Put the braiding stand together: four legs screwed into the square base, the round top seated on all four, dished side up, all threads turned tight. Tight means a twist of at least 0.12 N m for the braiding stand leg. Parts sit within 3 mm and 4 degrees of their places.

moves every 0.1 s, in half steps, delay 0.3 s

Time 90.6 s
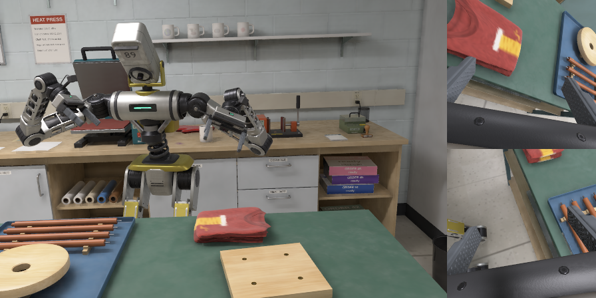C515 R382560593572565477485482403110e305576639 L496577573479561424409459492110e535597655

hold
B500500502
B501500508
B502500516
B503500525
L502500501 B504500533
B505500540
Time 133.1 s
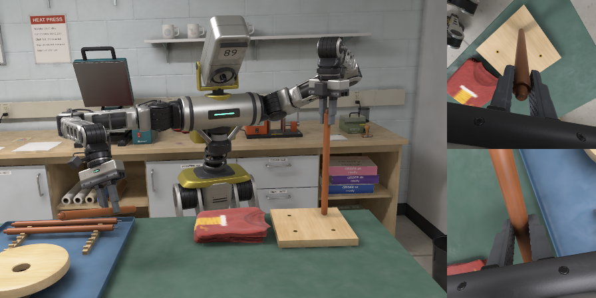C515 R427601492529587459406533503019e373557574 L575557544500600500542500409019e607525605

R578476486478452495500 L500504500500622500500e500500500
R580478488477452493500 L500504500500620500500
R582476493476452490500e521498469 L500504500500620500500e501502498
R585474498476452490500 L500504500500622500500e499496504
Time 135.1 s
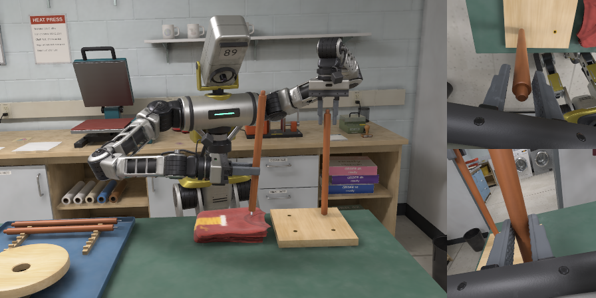C515 R524578509599505509509502400019e411586543 L575557544500600500402500522029e607526604

hold
hold
L500500500500452500500
L500500500500402500500e496488505
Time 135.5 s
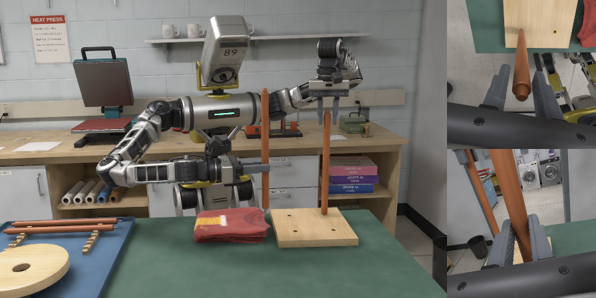C515 R528578511599500511511500401019e413588543 L575557544500600500402500522029e607526604

L500500500500380500500
L500498500500378500500e495484509
L500500500500378500500
L500500500500380500500e493482508
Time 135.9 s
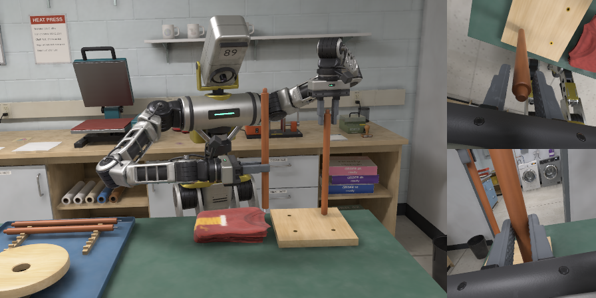C515 R528578511599500511511500401019e413588543 L575557544500600500406500465029e606524605

L500500500500380500500
L500498500500380500500e493480508
L500500500502378501500
L500500500500378500500e491480508
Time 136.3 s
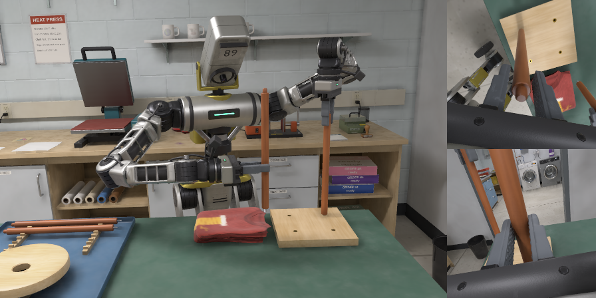C515 R528578511599500511511500401019e413588543 L575557544500600500469500405029e605521607

L500502500500380500500
L499500502500380500500e491480510
L500500500500378500500
L500498500500378500500e487478508
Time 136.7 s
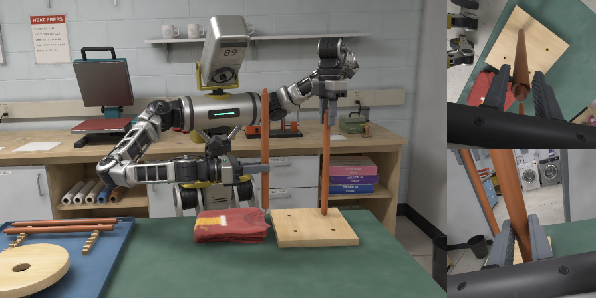C515 R528578511599500511511500401019e413588543 L575557544500600500545500411029e604518608

L500500500500380500500
L500500500500380500500e486478510
L500500500500380500500
L500498500500378500500e494490504
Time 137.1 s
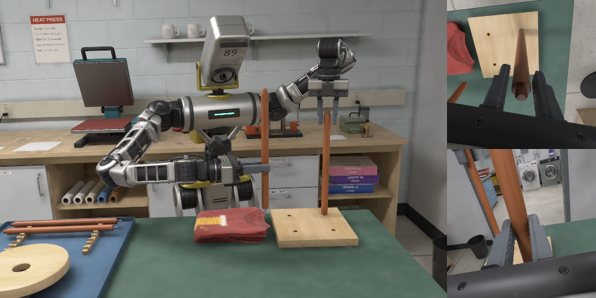C515 R528578511599500511511500401019e413588543 L575557544500600500598500480029e602514610

L500500500500378500500
L500502500500380500500e500500500
L500500500500380500500e504506499
L500500500499380502500
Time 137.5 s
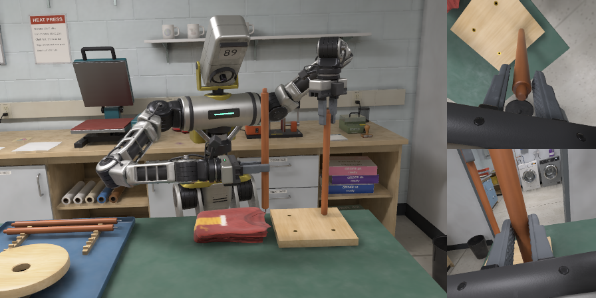C515 R528578511599500511511500401019e413588543 L575557544500600500577500564029e599510612

L500500500500378500500e499500502
L500500500500378500500
L500500500500380500500
L500498500500388500471
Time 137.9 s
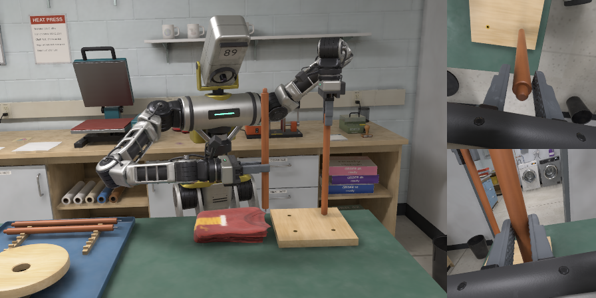C515 R528578511599500511511500401019e413588543 L575557544500600500487500599029e599510612

L499500502500428500500
L500500500
hold
L500500500500500500500
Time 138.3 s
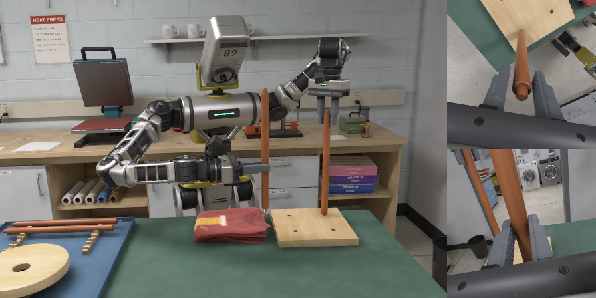C515 R528578511599500511511500401019e413588543 L575557544500600500425500566019e598508612

hold
hold
L500502500500550500500e505506497
L500502500500600500500
L500502500500620500500
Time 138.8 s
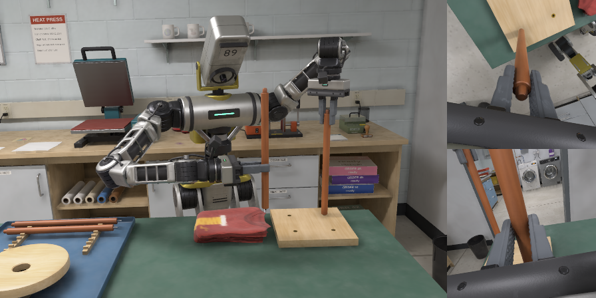C515 R528578511599500511511500401019e413588543 L575557544500600500422500562019e597507613

L500502500500622500500e518524491
L500502500500622500500
L500504500500620500500e513522492
L500504500500620500500
